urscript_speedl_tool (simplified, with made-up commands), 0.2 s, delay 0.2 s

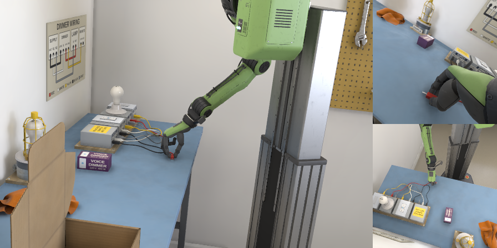R 1 686 1785, 0 99 -11, -100 0 -1, 6, tips 15 34 124, 24 55 125, 6 56 125, -10 40 61. Base. Camera 701, 3 30 95, 100 -9 0

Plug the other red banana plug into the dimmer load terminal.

speedl(in_tool([0.000, 0.000, -0.057, 0.06, 0.02, 0.01]), a=5)
rq_move(255)
set_thumb([0.000, 0.000, 0.000])
set_index([0.000, 0.000, 0.000])
set_middle([0.000, 0.000, 0.000])
set_ring([0.000, 0.005, -0.007])
set_base([0.000, 0.000, 0.00])
